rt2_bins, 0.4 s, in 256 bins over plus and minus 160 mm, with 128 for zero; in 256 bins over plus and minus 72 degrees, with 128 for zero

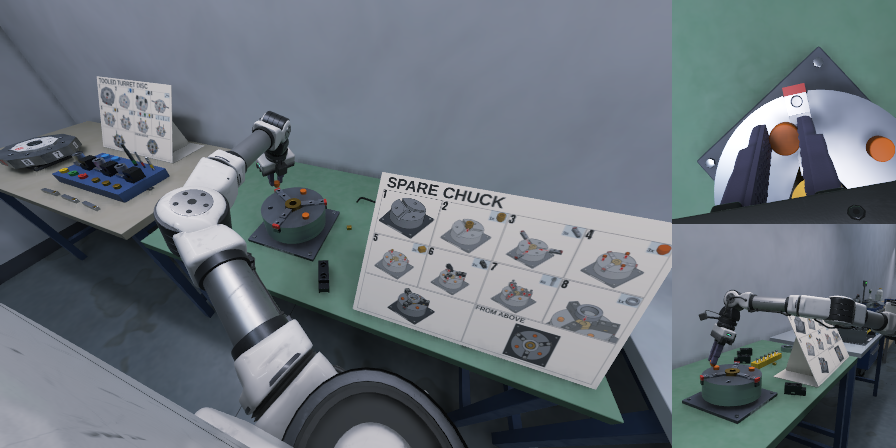R 798 463 177, 19 32 -93, 86 -51 0, 22. Base. Camera 247 29 614, 67 25 -70, 35 -94 0

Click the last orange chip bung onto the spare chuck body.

0 85 127 121 127 128 111 254 128 128 128
